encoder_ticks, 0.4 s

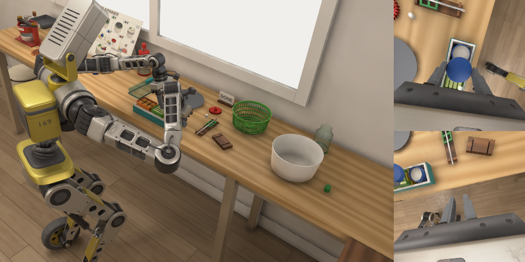R joints 66 59 -51 122 -105 95 39, 436 -229 154, 35 10 -93, 29 -96 0, 18. L joints 72 13 -62 85 -109 93 -8, 493 -23 112, 10 -29 -95, -95 -32 -1, 57. Torso joints 346. Base. Camera -325 -1254 1081, 51 62 -60, 81 -59 8
2796,2718,1468,3438,849,3133,2487,18,2863,2197,1344,3011,807,3103,1956,57,346,0,0,2048

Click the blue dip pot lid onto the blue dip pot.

2796,2719,1468,3437,850,3132,2487,18,2866,2168,1334,2971,803,3090,1933,47,346,0,0,2048
